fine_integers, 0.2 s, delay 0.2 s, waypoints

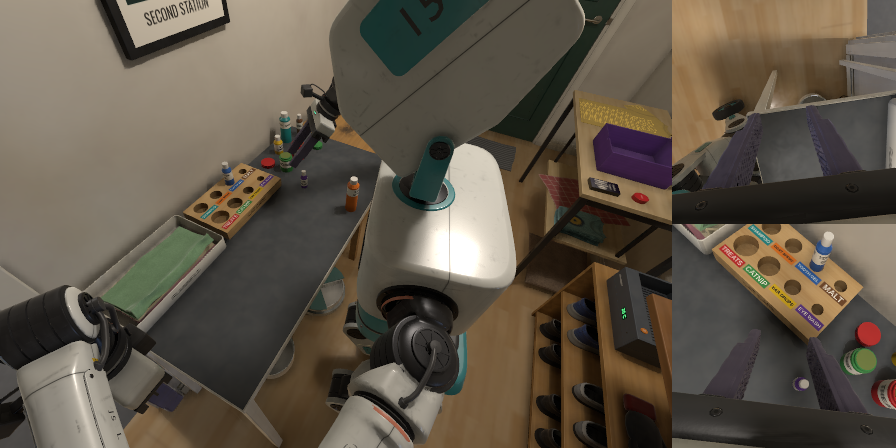R 415 -316 167, 53 22 -82, 40 -91 1, 55. L 413 343 179, 0 0 -100, 97 -23 0, 52. Base. Camera 137 394 728, 12 -65 -75, -97 -24 5
41488,-31576,16736,-28274,-6011,-8953,5458,41313,34251,17923,24578,19473,6,5188,0,0,0

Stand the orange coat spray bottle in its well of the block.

34450,-32260,16736,-27003,-9563,-7866,5458,41333,34235,17904,24584,19475,23,5188,-1,-4,-4
